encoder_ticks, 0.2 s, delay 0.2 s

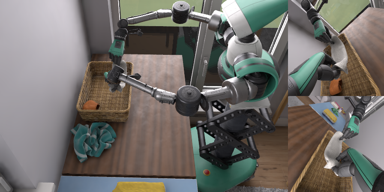R joints 103 28 -101 51 134 -63 -73, 650 -137 174, 13 4 -99, 12 99 6, 0, tips 17 43 124, 17 64 126, 7 45 63, -10 43 56, -22 42 51. L joints 95 25 -85 55 115 -62 -61, 650 52 178, 15 -3 -99, -16 99 -5, 0, tips 17 -44 124, 18 -63 125, 6 -45 63, -10 -43 56, -22 -42 51. Torso joints 229. Base. Camera 465 1027 1141, 3 -69 -72, -100 -4 0
3216,2364,896,2629,3568,1333,1221,0,17,43,124,17,64,126,7,45,63,-10,43,56,-22,42,51,3125,2331,1086,2671,3360,1347,1354,0,17,-44,124,18,-63,125,6,-45,63,-10,-43,56,-22,-42,51,229,0,0,2048

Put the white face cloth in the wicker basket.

3208,2361,897,2626,3565,1337,1217,0,18,71,110,20,36,114,7,45,63,-11,43,56,-21,42,51,3118,2329,1087,2667,3358,1351,1349,0,18,-70,110,21,-35,113,6,-45,63,-10,-43,56,-21,-41,51,229,0,0,2048
